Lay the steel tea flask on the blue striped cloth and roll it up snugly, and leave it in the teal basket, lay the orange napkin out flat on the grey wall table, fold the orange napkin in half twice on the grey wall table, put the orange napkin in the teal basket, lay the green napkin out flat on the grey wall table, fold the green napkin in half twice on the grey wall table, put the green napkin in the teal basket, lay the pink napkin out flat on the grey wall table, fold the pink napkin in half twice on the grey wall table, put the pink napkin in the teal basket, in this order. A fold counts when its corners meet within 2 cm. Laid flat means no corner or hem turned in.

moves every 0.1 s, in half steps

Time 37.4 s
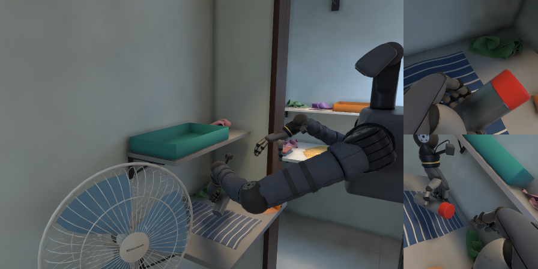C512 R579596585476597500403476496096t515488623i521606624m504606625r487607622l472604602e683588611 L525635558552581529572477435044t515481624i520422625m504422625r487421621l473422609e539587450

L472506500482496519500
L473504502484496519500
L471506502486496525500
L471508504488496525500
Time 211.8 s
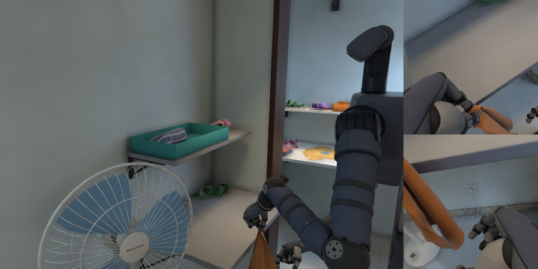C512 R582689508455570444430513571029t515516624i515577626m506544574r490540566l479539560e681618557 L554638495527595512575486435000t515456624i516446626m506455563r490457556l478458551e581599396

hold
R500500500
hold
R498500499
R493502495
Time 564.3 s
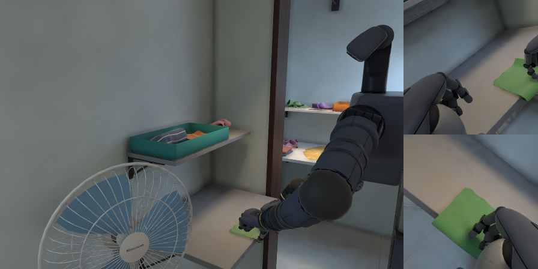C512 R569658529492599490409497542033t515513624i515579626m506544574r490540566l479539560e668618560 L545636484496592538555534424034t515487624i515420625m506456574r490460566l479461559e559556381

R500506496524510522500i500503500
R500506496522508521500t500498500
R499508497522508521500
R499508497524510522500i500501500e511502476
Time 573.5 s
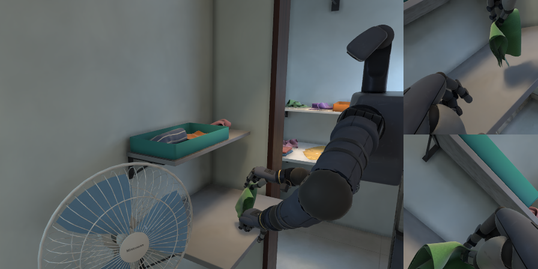C512 R549617543447575539432434532000t515539625i517554626m506545563r490543556l478542551e660619555 L545636484496592538555534424034t515487624i515420625m506456574r490460566l479461559e559556381

hold
hold
hold
hold
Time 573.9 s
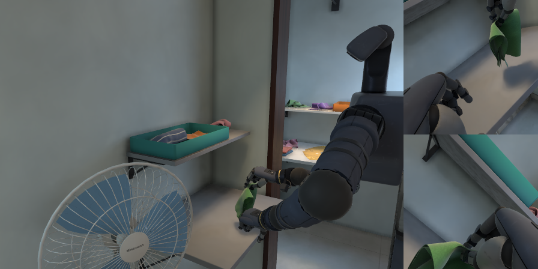C512 R549617543447575539432434532000t515539625i517554626m506545563r490543556l478542551e660619555 L545636484496592538555534424034t515487624i515420625m506456574r490460566l479461559e559556381

hold
hold
hold
hold
hold
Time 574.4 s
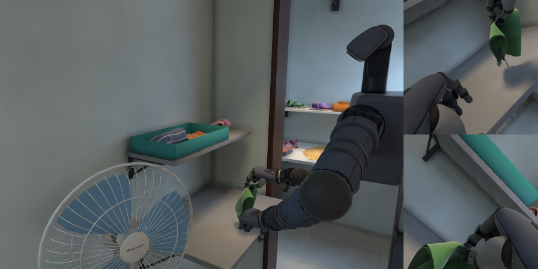C512 R549617543447575539432434532000t515539625i517554626m506545563r490543556l478542551e660619555 L545636484496592538555534424034t515487624i515420625m506456574r490460566l479461559e559556381

hold
R499486502500498500500 L503500499499498502500
R498470506499496497500 L507500498501496503500
R498452512499492497500 L511502498503494503500
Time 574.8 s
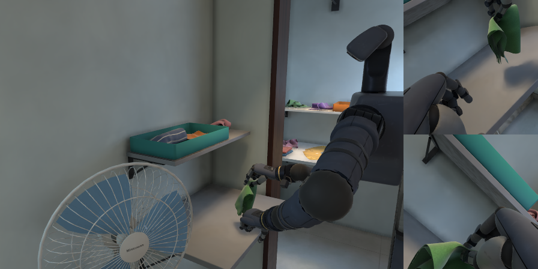C512 R548613544447576538430435531000t515539625i517554626m506545563r490543556l478542551e659619555 L546636484494592538556535425034t515487624i515420625m506456574r490460566l479461559e559556380

R497438514499488497500 L511504498502492505500
R497434514497488497500e469492529 L511504498502492507500
R495432513497488497500e465490529 L513504499502492507500
R496434511498486495500e463488529 L511504498502492505500
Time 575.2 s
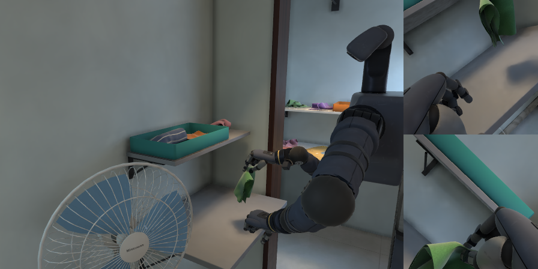C512 R547598546445578531426438525000t515539625i517554626m506545563r490543556l478542551e653617561 L548637484487591539559539429034t515487624i515420625m506456574r490460566l479461559e561559380

R498434512498486495500e457478545 L512504496502492505500
R500432511499486497500e451470560 L511502498502494505500
R501432513499486497500e454470551 L511502500502494505500
R501434513499484497500e458472537 L509502499502494505500
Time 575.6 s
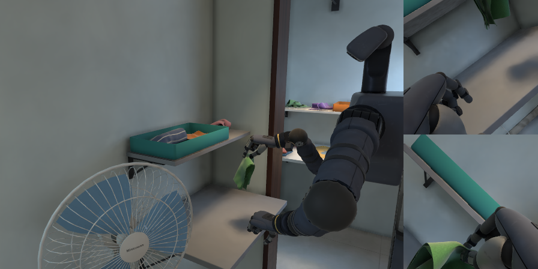C512 R547583549444579524422440517000t515539625i517554626m506545563r490543556l478542551e643612571 L550637483482590540561543433034t515487624i515420625m506456574r490460566l479461559e562561380

R500434511499484497500e458472531 L508502497502494505500
R501434509499484497500 L508504497502494505500
R501432509500484496500 L510504497502492507500
R500432511501484496500 L510504497502492507500
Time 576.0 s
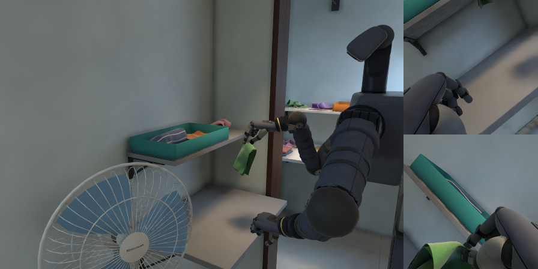C512 R547568551444581517419442508000t515539625i517554626m506545563r490543556l478542551e633605578 L552638483475588540562546437034t515487624i515420625m506456574r490460566l479461559e563564381

R499434513499482497500 L509502499502494505500
R499434514499480497500 L509504499502494505500
R497434514500478496500 L510504497500494506500
R497434514500476494500 L510502497500494506500
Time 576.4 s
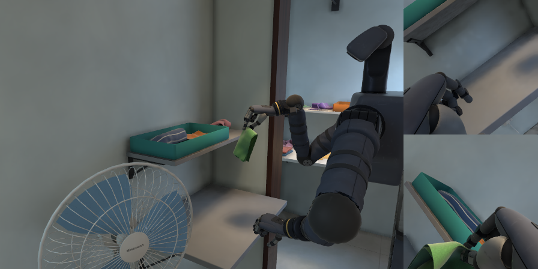C512 R547554553444583508417444495000t515539625i517554626m506545563r490543556l478542551e624596584 L553638482469586540563550440034t515487624i515420625m506456574r490460566l479461559e565568381

R498434512502476494500 L511502500502494505500
R495436513502476494500 L511504500502494505500
R495436513500474496500 L510504497500494504500
R495440513500474496500 L510504497500494504500
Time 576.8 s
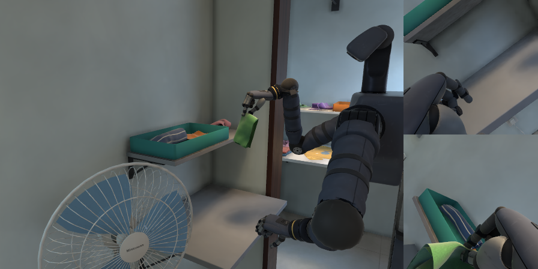C512 R546540556447585498418448478000t515539625i517554626m506545563r490543556l478542551e616583590 L555639482465585539564553444034t515487624i515420625m506456574r490460566l479461559e567571382

R492446514502476494500 L509502499502494507500
R490456513502476494500 L507502498502494507500
R489462513500474494500e492454525 L505502498500494504500
R486468514502476494500e500452532 L505502498501494503500
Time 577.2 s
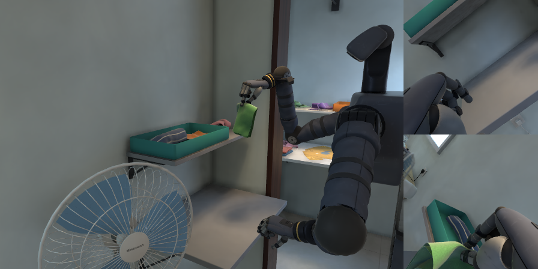C512 R544530558452587490421452461000t515539625i517554626m506545563r490543556l478542551e612572595 L557640481459583538564556447034t515487624i515420625m506456574r490460566l479461559e569575382

R485472516504476495500e498456523 L504500500501496503500
R483476517504476495500 L503500499499498504500
R478476517504476495500 L501500498499498504500
R476480518504476495500 L503500499499496502500
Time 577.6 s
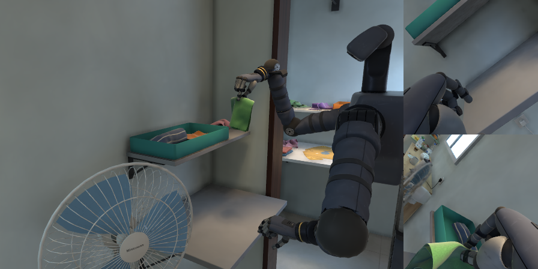C512 R540525562459590484428457446000t515539625i517554626m506545563r490543556l478542551e610563598 L557640481456582537564557449034t515487624i515420625m506456574r490460566l479461559e570576383

R473482520504476495500 L503500499499496502500
R472486521505476493500 L503500499501498503500
R472490521505478493500e487456501 L503500499500498504500
R474494518504482495500e495460507
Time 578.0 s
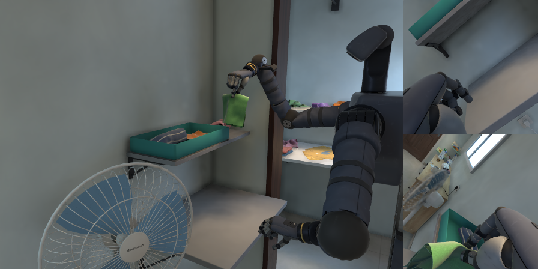C512 R534522566466592480437463432000t515539625i517554626m506545563r490543556l478542551e606554597 L558640481454581536564559450034t515487624i515420625m506456574r490460566l479461559e571578383

R482496514503486499500e498470506 L502500501
R493498508e497486501 L502500501500498500500
R499500502e501496503
hold
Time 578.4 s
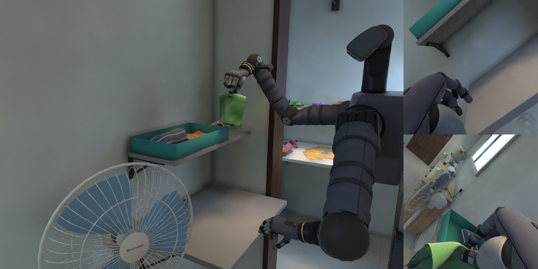C512 R532522567467592480440463429000t515539625i517554626m506545563r490543556l478542551e606550598 L558640481453581536564559451034t515487624i515420625m506456574r490460566l479461559e571579383

hold
hold
R500500500501500498500
hold
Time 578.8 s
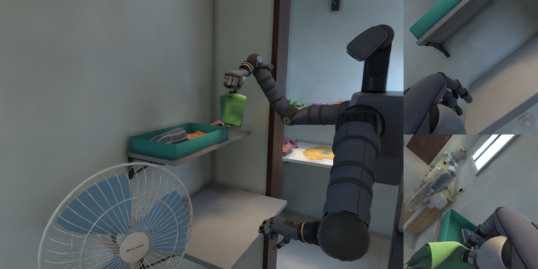C512 R532522567468593480440464429000t515539625i517554626m506545563r490543556l478542551e606549598 L558640481453581536564559451034t515487624i515420625m506456574r490460566l479461559e571579383

hold
hold
hold
hold
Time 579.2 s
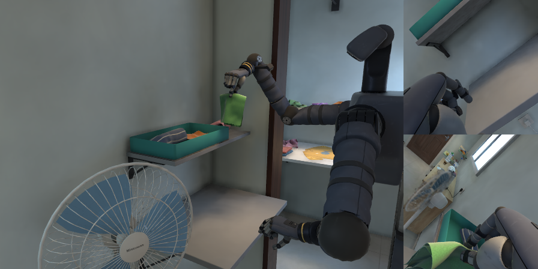C512 R532522567468593480440464429000t515539625i517554626m506545563r490543556l478542551e606549598 L558640481453581536564559451034t515487624i515420625m506456574r490460566l479461559e571579383

hold
hold
hold
hold
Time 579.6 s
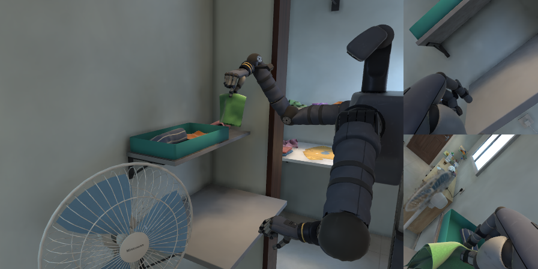C512 R532522567468593480440464429000t515539625i517554626m506545563r490543556l478542551e606549598 L558640481453581536564559451034t515487624i515420625m506456574r490460566l479461559e571579383

hold
hold
hold
hold
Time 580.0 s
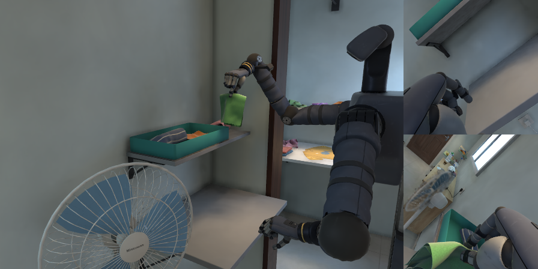C512 R532522567468593480440464429000t515539625i517554626m506545563r490543556l478542551e606549598 L558640481453581536564559451034t515487624i515420625m506456574r490460566l479461559e571579383

B502500501
B512500505
B527500510
B540501515
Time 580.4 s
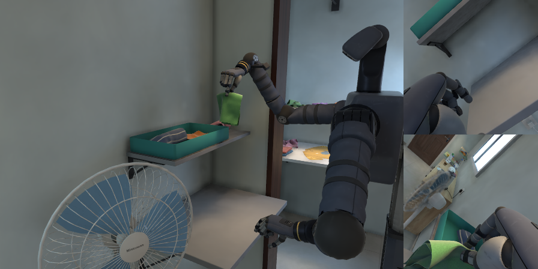C512 R525521568468592480441464428000t515539625i517554626m506545563r490543556l478542551e599549600 L552639483452580535565559452034t515487624i515420625m506456574r490460566l479461559e568579385

L490504505 B549501519
B552501519
B547501517
B536501515
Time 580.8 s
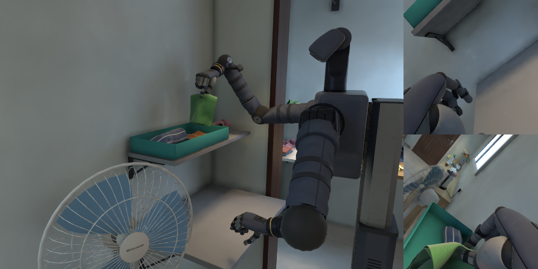C512 R499523573470593477445464424000t515539625i517554626m506545563r490543556l478542551e574549608 L532640488451581532568558456034t515487624i515420625m506456574r490460566l479461559e555579391

B521500508
hold
hold
R509496499
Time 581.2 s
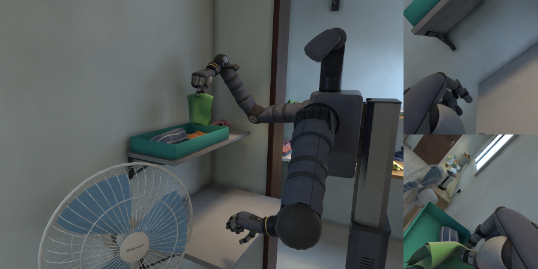C512 R497522572470593477446464424000t515539625i517554626m506545563r490543556l478542551e567549610 L530639488450581532568559456034t515487624i515420625m506456574r490460566l479461559e552579393

hold
hold
hold
hold
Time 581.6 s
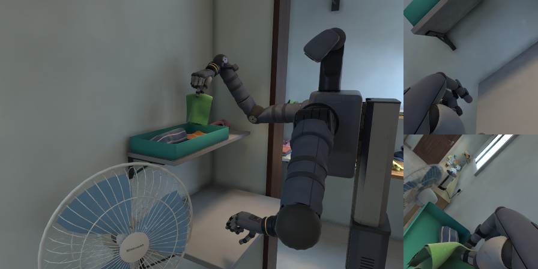C512 R496522573470593477446464424000t515539625i517554626m506545563r490543556l478542551e568549610 L530640488451581532568559456034t515487624i515420625m506456574r490460566l479461559e552579392

hold
hold
hold
hold
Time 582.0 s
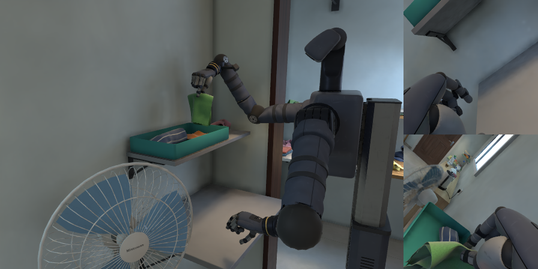C512 R497522572470593477446464424000t515539625i517554626m506545563r490543556l478542551e568549609 L530640488450581532568559456034t515487624i515420625m506456574r490460566l479461559e552579392

hold
hold
hold
hold
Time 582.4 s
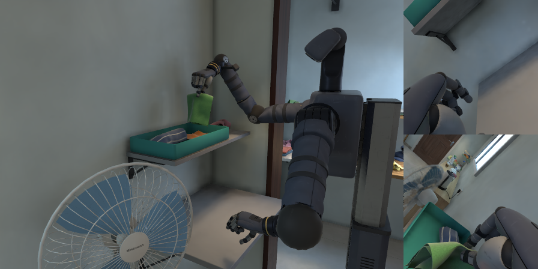C512 R497522572470593477446464424000t515539625i517554626m506545563r490543556l478542551e567549609 L530640488450581532568559456034t515487624i515420625m506456574r490460566l479461559e552579392

hold
hold
hold
hold
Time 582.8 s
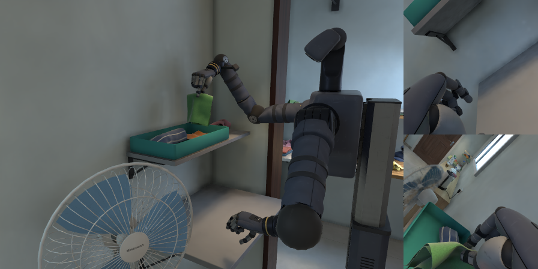C512 R497522572470593477446464424000t515539625i517554626m506545563r490543556l478542551e567549609 L530640488450581532568559456034t515487624i515420625m506456574r490460566l479461559e552579392

hold
hold
hold
hold
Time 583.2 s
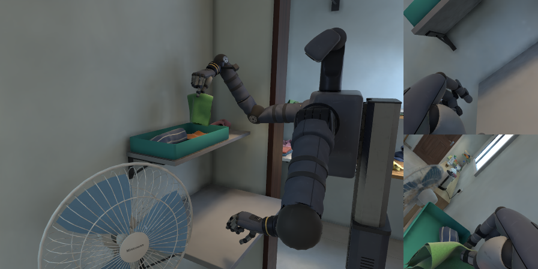C512 R497522572470593477446464424000t515539625i517554626m506545563r490543556l478542551e568549609 L530640488450581532568559456034t515487624i515420625m506456574r490460566l479461559e552579392

hold
hold
hold
hold
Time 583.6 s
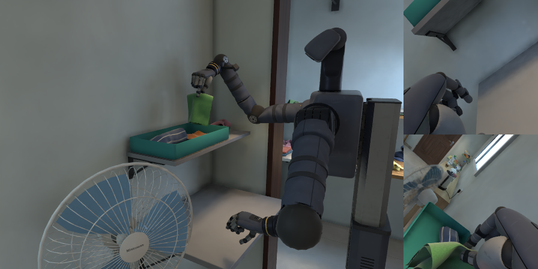C512 R497522572470593477446464424000t515539625i517554626m506545563r490543556l478542551e568549609 L530640488450581532568559456034t515487624i515420625m506456574r490460566l479461559e552579392

hold
hold
hold
hold
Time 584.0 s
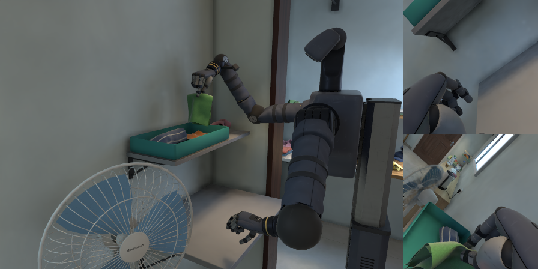C512 R497522572470593477446464424000t515539625i517554626m506545563r490543556l478542551e567549609 L530640488450581532568559456034t515487624i515420625m506456574r490460566l479461559e552579392

hold
hold
hold
hold
